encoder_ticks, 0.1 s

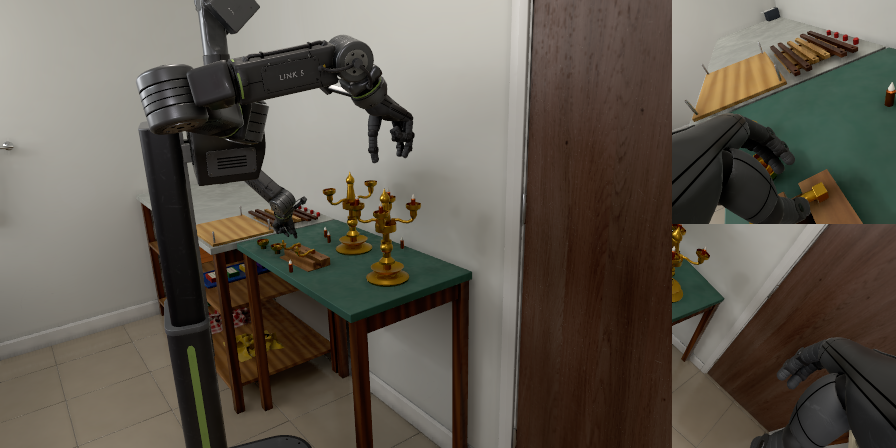R joints 72 125 -59 122 120 -63 -21, 304 -453 521, 0 0 -100, 94 34 0, 55, tips 13 5 105, 20 73 106, 5 73 105, -8 34 55, -17 33 50. L joints -7 67 -47 102 8 -77 172, 295 490 87, 37 12 -92, 31 -95 0, 31, tips 12 -18 105, 20 -62 105, 5 -62 105, -8 -34 56, -18 -33 50. Torso joints 930. Base. Camera -82 -1378 695, 27 92 -29, 95 -30 -6
2865,3467,1373,3438,3409,1336,1809,55,13,5,105,20,73,106,5,73,105,-8,34,55,-17,33,50,1972,2814,1512,3209,2140,1176,4009,31,12,-18,105,20,-62,105,5,-62,105,-8,-34,56,-18,-33,50,930,0,0,2048

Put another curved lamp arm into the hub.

2865,3466,1373,3438,3409,1336,1809,55,13,5,105,20,73,105,5,74,105,-8,34,56,-17,33,50,1998,2759,1505,3132,2116,1198,3985,21,12,-23,105,20,-57,105,5,-57,105,-8,-34,56,-17,-33,49,930,0,0,2048
